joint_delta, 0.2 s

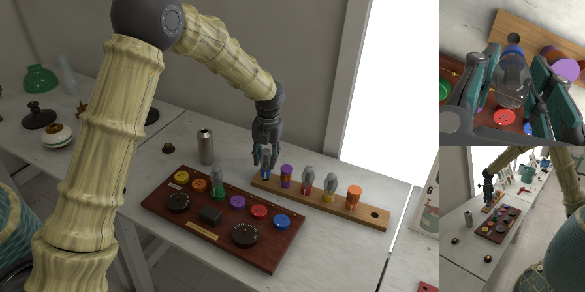R joints 143 1 -9 99 7 -45 -18, 766 -302 123, 0 1 -100, 10 -99 -1, 37. Torso joints 486. Camera -33 -620 852, 67 41 -62, 48 -87 -5

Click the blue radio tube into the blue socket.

R539497480558514517530488
